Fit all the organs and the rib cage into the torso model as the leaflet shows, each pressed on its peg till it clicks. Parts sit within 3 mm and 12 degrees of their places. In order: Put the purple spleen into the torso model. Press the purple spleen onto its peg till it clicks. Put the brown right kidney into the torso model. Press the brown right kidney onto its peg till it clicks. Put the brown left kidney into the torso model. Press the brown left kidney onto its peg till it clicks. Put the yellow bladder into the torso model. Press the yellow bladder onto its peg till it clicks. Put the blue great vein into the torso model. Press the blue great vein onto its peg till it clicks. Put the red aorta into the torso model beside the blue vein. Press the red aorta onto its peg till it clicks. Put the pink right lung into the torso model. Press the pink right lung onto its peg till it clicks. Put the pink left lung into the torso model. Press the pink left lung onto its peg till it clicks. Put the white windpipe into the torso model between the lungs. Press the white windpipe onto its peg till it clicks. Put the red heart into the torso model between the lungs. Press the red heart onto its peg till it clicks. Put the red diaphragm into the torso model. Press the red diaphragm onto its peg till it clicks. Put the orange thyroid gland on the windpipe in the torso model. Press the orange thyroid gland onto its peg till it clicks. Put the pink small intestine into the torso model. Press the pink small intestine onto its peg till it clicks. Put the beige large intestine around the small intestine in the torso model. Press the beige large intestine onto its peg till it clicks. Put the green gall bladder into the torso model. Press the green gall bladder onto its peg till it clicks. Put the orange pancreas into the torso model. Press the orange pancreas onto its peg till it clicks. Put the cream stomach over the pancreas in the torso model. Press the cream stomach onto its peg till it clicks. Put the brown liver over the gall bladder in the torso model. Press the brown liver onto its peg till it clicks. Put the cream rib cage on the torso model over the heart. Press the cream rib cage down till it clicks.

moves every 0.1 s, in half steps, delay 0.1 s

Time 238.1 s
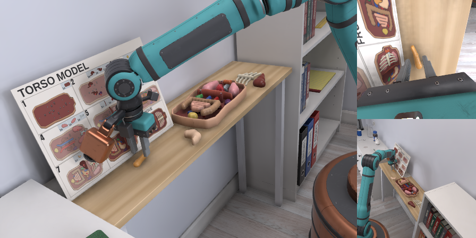C528 R455631446500599512588505453031

R502500501
hold
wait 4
R503508502500500500492
R504518505
R504522505
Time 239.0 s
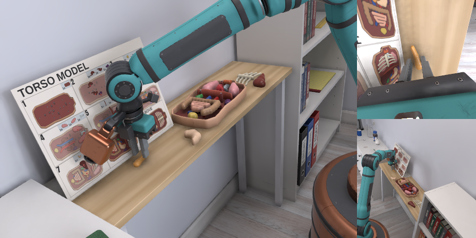C528 R455633446500599512588505453023

R502516504
R502508501
R502502501
hold
hold
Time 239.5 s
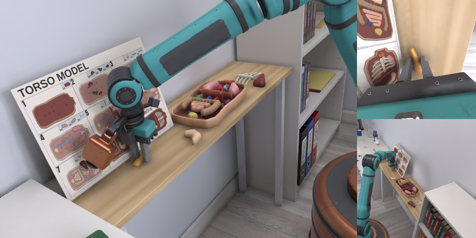C528 R455635446500599512588505453023

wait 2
R502496501500500500497
hold
R502496501500500500497
hold
R502498501500500500497
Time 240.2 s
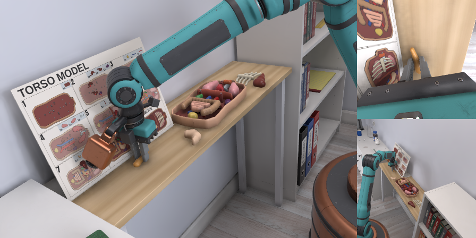C528 R455635446500599512588505453017

hold
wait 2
R504484501
R504464501
R519430502499506502500
R543402503499514502500
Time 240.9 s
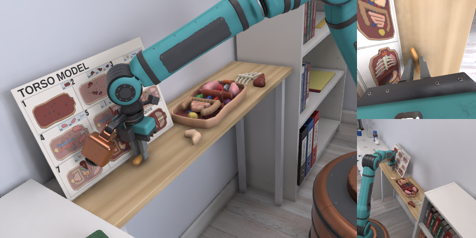C528 R455632446500599512588505453015

R580400508499526502500
R619426516497540500500
R642464531497556500500
R647486555496572502500
R636496576496582502500
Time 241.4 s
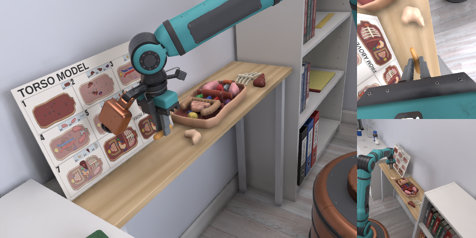C528 R479617451503600510568505427015

R622498594496588499500
R609498601497588498500
R600498607500590497500
R593498615502588497500
R588498625502588497500
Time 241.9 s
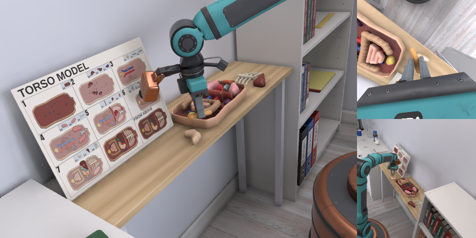C528 R504617473508600504506503400015

R576498637501578496500
R555498648502566497500
R528500650502544497500
R503510644502524497500
R490522618
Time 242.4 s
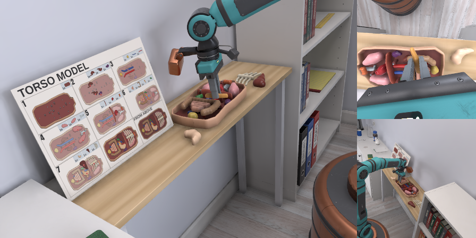C528 R515617500511599500463504407015

R488532581
R490532545
R495526519
R498516506
hold
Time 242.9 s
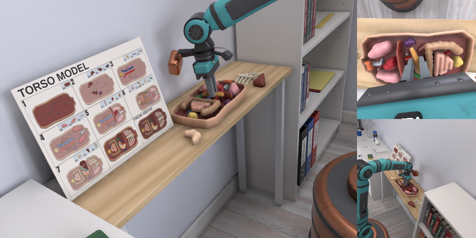C528 R513624514512599500461505408015

hold
hold
R502498501
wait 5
R501504498
R500510500
R500514500501500498500
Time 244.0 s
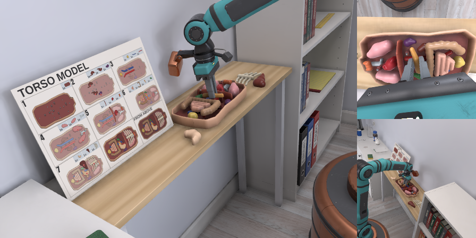C528 R513625515512599500461505408015

R500512500
R501508498
R501506498
hold
hold
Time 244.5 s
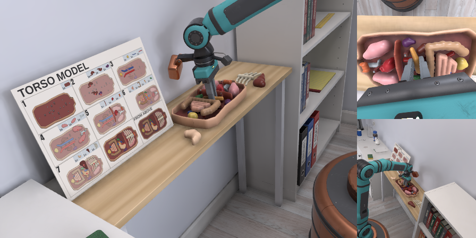C528 R512627515512599501461506408015

hold
hold
hold
R503500500500500500507
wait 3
R497490500500502503500
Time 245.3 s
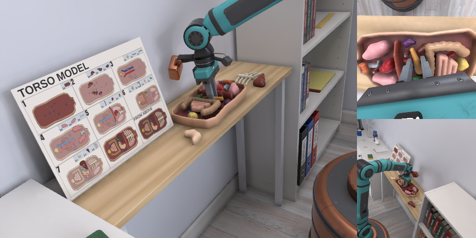C528 R512628515513599501461506408022

R492478504501506508500
R485472506501514516500
R480476510500522520500
R480488510498520519500
R485494506
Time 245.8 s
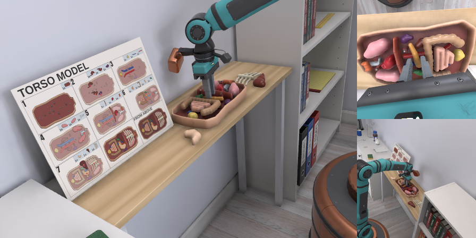C528 R509624516504600500453502412022

R493496502501504506500
hold
R503498500
hold
R503498500500500500478
